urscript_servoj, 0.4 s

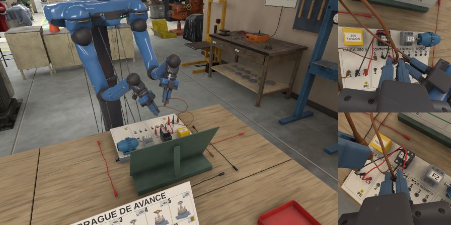R joints -8 11 116 10 -96 -7, 562 -103 214, 48 25 -84, 35 -93 -8, 10. L joints -20 37 90 22 -111 1, 592 -56 277, 9 -41 -91, -51 -80 31, 10. Torso joints 786. Base. Camera 1349 -820 846, -59 62 -51, 73 68 -2
servoj([-0.1478, 0.1876, 2.0291, 0.1832, -1.6709, -0.1154]) # right
rq_move(228) # right
servoj([-0.3511, 0.6399, 1.5682, 0.3895, -1.9336, 0.0199]) # left
rq_move(227) # left
set_torso([0.786])
set_base([0.000, 0.000, 0.0000])

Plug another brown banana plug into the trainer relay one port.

servoj([-0.0008, 0.2205, 1.8665, 0.3742, -1.8487, -0.1335]) # right
rq_move(254) # right
servoj([-0.3701, 0.4392, 1.6296, 0.2348, -1.8965, -0.2340]) # left
rq_move(255) # left
